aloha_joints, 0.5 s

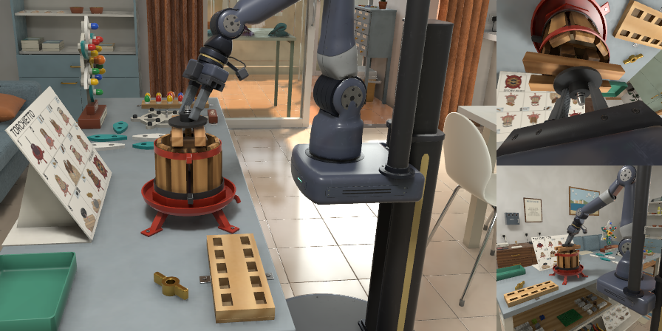R joints -16 11 106 11 36 -21, 466 147 261, 41 24 -88, -50 87 0, 37. Torso joints 517. Base. Camera 493 1378 587, -13 -93 -35, -99 13 2
[-0.288, 0.191, 1.845, 0.193, 0.628, -0.362, 0.34, 0.517, 0.000, 0.000, 0.000]

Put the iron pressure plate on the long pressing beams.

[-0.290, 0.200, 1.854, 0.196, 0.609, -0.365, 0.25, 0.517, 0.000, 0.000, 0.000]
